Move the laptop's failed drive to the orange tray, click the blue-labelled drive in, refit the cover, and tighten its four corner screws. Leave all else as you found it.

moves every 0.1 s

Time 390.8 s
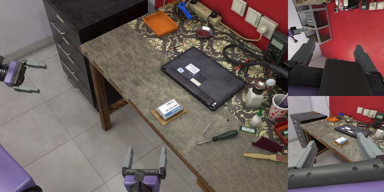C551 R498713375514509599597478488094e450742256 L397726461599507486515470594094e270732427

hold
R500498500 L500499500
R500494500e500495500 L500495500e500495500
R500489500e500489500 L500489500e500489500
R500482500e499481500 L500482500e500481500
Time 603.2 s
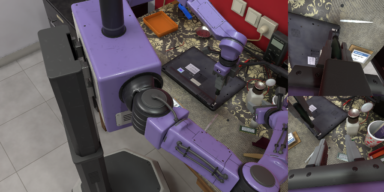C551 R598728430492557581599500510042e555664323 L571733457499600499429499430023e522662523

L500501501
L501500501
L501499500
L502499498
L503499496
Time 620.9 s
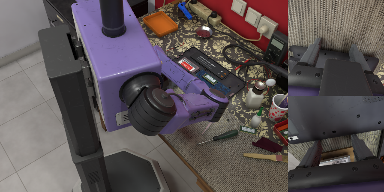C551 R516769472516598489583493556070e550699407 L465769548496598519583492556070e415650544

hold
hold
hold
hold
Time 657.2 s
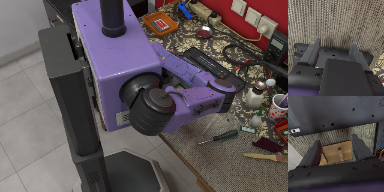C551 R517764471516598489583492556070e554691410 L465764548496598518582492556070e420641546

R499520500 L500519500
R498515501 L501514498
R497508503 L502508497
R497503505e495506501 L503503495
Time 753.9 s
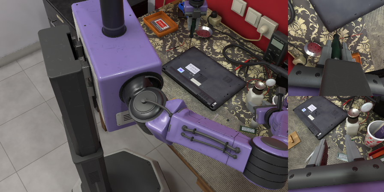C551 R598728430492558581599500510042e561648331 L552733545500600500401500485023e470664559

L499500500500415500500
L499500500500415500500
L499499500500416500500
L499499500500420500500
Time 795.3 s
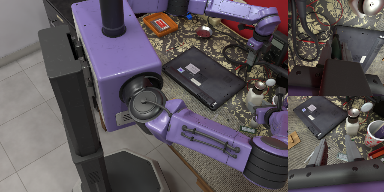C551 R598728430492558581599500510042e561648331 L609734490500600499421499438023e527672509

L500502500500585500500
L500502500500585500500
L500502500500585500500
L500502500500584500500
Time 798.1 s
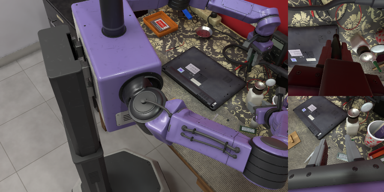C551 R598728430492558581599500510042e561648331 L609734490500600500545500411023e529664508

L500496500500475500500
L500496500500450500500
L499497500500431500500
L499499500500421500500
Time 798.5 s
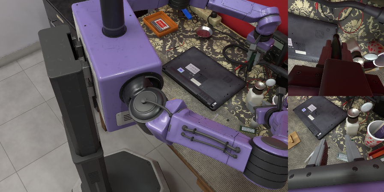C551 R598728430492558581599500510042e561648331 L609733490499600500576500435023e529664509

L500500500500418500500
L500500499500417500500
L500499499500416500500
L500499499500416500500e500507501
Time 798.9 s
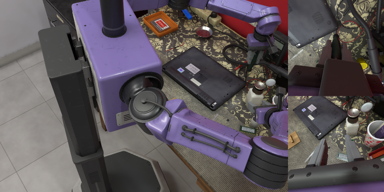C551 R598728430492558581599500510042e561648331 L609733490499600499599501517023e528665509

L500500500500416500500
L500500500501416500500
L500500500501416500500
L500499500501416500500
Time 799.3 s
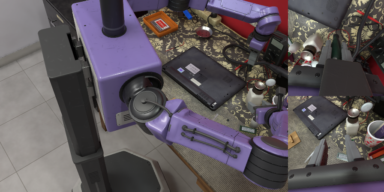C551 R598728430492558581599500510042e561648331 L609733490500600500548501588023e528667509

L500500500500416500500
L500500500500416500500
L500500500500415500500
L500500500500415501500
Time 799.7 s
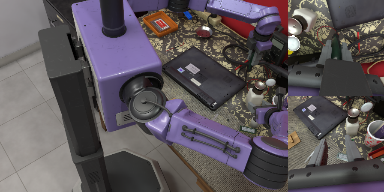C551 R598728430492558581599500510042e561648331 L609733490500600500462500593023e528668509

L500500500500415501500
L500500500500416501500
L500500500501416500500
L500499501501416500500e499509499
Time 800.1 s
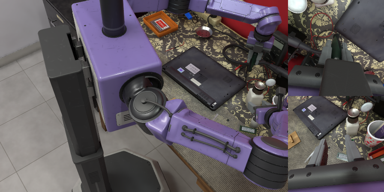C551 R598728430492558581599500510042e561648331 L609733489500600499404500528023e528670509

L499499501501416500500
L499499501500416500500
L499500501500415501500
L500500500500415501500
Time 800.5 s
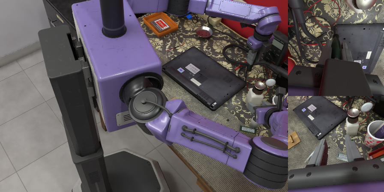C551 R598728430492558581599500510042e561648331 L609733490500600500412500452023e527672509

L500500500500415501500
L500500500500420500500
L499500500500441500500
L499500500500465500500
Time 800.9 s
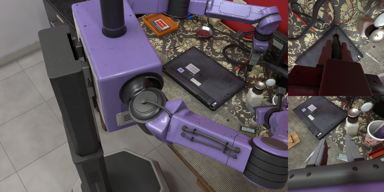C551 R598728430492558581599500510042e561648331 L609733490499600499489499401023e527674508

hold
hold
hold
hold
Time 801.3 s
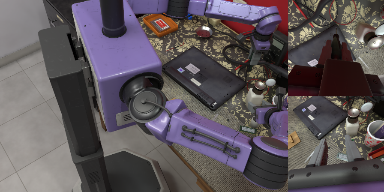C551 R598728430492558581599500510042e561648331 L609733490499600499502499400023e527674508

L500500500
L500501501
L500503501
L500504500500504500500
L500503500500524500500
L500502500500549499500
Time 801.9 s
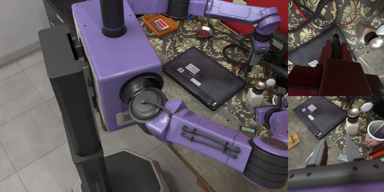C551 R598728430492558581599500510042e561648331 L609734490499600499497499400023e527674507

L500501500500569499500
L500501499500579499500
L501502499500582500500
L501502499500583500500
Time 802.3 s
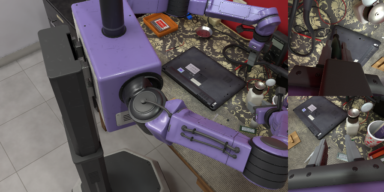C551 R598728430492558581599500510042e561648331 L609734490500600500428500430023e528673508

L501502500500584500500
L500502500500584500500
L500502500500585500500
L500502500500585500500
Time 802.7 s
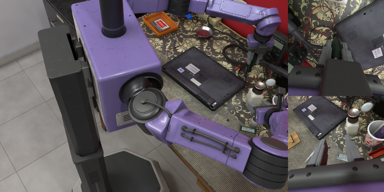C551 R598728430492558581599500510042e561648331 L609734490499600500401499512023e528670508

L500502500500585500500
L500502500500584500500
L500502500499584500500
L500502500499584500500
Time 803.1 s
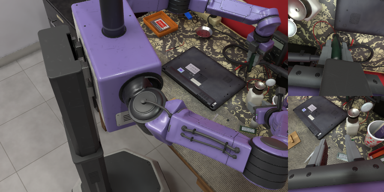C551 R598728430492558581599500510042e561648331 L609734489500600500448499585023e528669508

L500502500499584500500
L500502500499584500500e498500502
L500502500499584500500
L500502500499585499500
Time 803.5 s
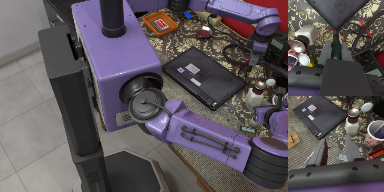C551 R598728430492558581599500510042e561648331 L609734490500600500533500594023e528668509

L500502501499585499500
L500502501499585499500
L500502500500584500500
L500502500500584500500
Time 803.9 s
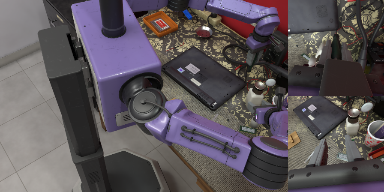C551 R598728430492558581599500510042e560648331 L609734490500600499595500532023e528666509

L500502500500584500500
L500502500500584500500
L500501500500585500500
L501501500500581500500
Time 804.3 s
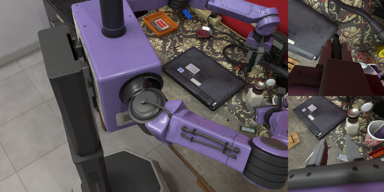C551 R598728430492558581599500510042e560648331 L609734490500600499584500447023e528665509

L501501500500560500500
L501501500500535500500
hold
hold
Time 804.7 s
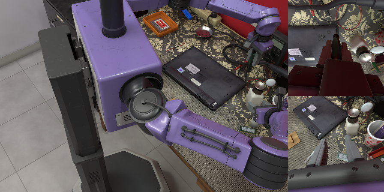C551 R598728430492558581599500510042e560648331 L609734490499600500548500412023e529664508

hold
hold
hold
hold
